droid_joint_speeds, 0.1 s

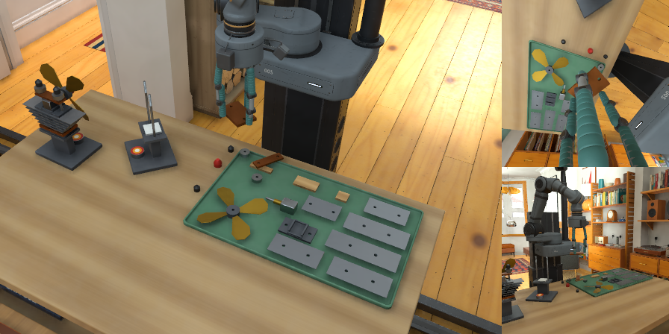R joints 73 -102 13 108 -18 68 39, 385 9 208, 0 2 -100, -49 -87 -1, 62. Torso joints 787. Base. Camera 1233 449 899, -67 -32 -67, -45 89 3

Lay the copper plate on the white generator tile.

[0.22, 0.61, -0.17, -0.11, -0.12, 0.36, -0.61, 0.56, 0.000, 0.000, 0.000, 0.00]
